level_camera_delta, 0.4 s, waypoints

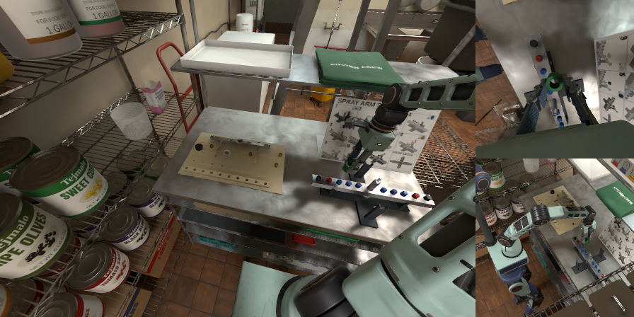R 435 519 431, 0 100 1, 23 -1 97, 34. Base. Camera 678, 0 75 66, 100 0 0

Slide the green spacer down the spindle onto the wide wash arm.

R589478450499500500466
